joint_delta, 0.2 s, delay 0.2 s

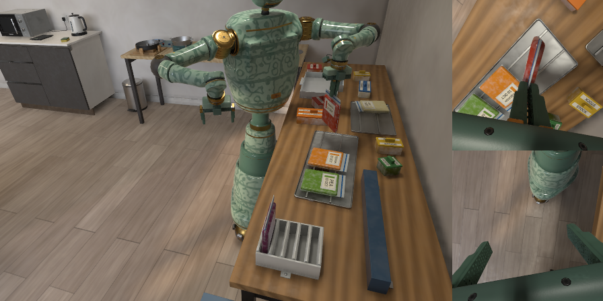R joints 52 83 -53 115 144 -124 100, 295 -398 1094, -31 14 -94, 42 91 0, 110. L joints 92 37 -88 112 126 -108 93, 406 125 1125, -1 -4 -100, 29 95 -4, 4. Torso joints 446. Base. Camera 1350 -861 1702, -76 35 -55, 45 89 -6

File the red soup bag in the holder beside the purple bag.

R499501500500499501499500 L545480487496542475530497 B500500500
